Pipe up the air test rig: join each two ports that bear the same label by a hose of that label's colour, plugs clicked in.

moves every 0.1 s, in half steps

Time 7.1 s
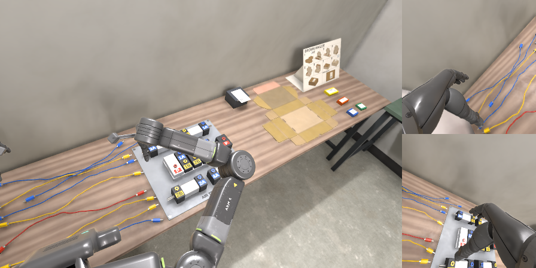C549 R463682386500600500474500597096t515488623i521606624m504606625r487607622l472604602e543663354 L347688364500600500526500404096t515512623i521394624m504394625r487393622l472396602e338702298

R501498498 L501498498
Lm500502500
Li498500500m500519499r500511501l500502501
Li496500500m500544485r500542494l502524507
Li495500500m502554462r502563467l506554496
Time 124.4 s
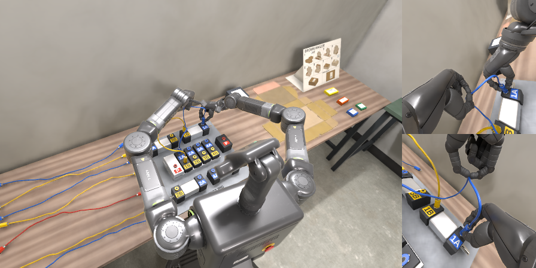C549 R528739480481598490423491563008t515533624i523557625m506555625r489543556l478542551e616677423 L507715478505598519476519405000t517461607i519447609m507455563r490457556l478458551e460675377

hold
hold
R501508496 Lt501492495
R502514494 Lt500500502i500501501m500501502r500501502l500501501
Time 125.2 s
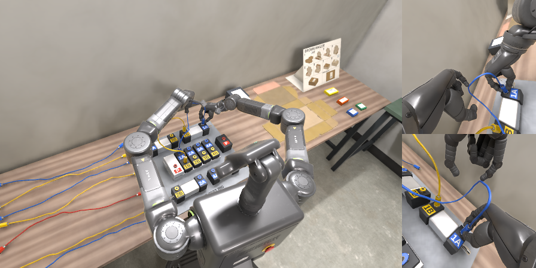C549 R528742480480598491423491563008t515534624i523557625m506556625r489543556l478542551e616678423 L506715478505598519476519405035t514487619i515418620m507457572r490459563l478460556e460675377

R502528494 Lt499509501r500500502l500500502
Lm500500502
Lr500500502
Lr500500502l501500501
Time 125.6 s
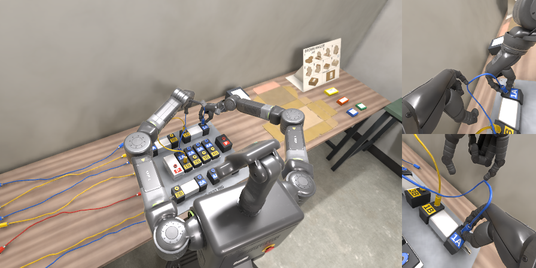C549 R528742480480598491423490563007t515534623i523557625m506556625r489543556l478542551e616679423 L506715478505598519476519405044t513494620i515413621m506456574r490459565l478460558e460675377

Lt501500500
Lt502500500r500501501
L500498500l500501501
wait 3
R502512494
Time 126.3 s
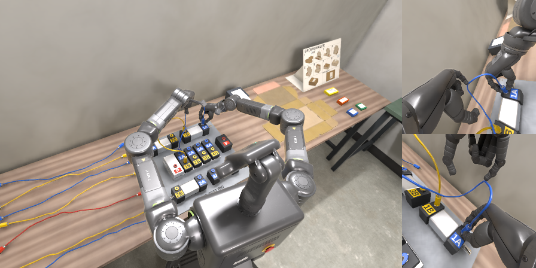C549 R528742480480598491423490563007t515534623i523557625m506556625r489543556l478542551e615679423 L507715478505598519476519405044t515493620i515413621m506456574r490460566l479461560e460675377

R501506496
R499498497t500520493
R499494497
R499492497
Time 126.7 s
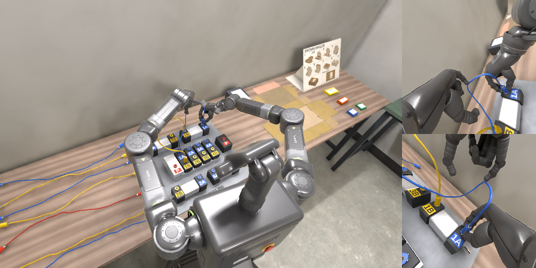C549 R528742480481598490423492563008t514534624i523557625m506556625r489543556l478542551e615678423 L507716478505598519476519405044t515493620i515413621m506456574r490460566l479461560e460675377

hold
hold
R499494497t500511497i499493498m500496498 L499474496
R499496497t501500500i500499500m500499500 L498446495
